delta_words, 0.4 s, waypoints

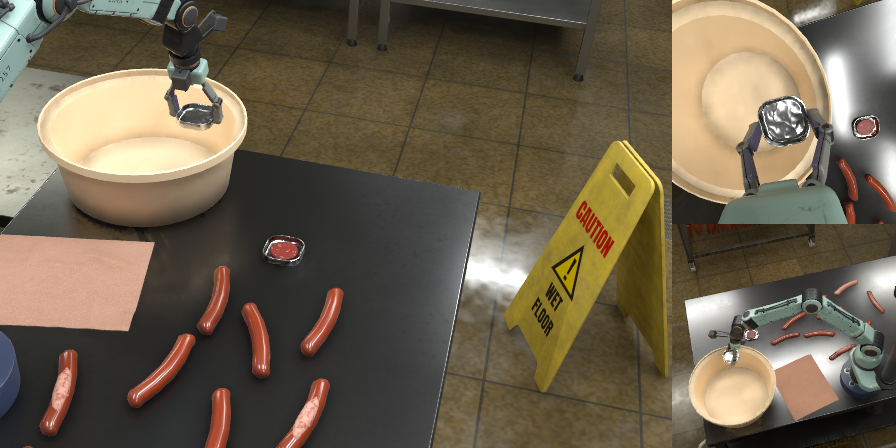R -180 740 1250, 6 96 26, 97 0 -23, 58. Camera 906, 3 60 80, 100 -5 0

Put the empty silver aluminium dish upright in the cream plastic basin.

R left 57 down 93 away 52 ccw 5 close 2
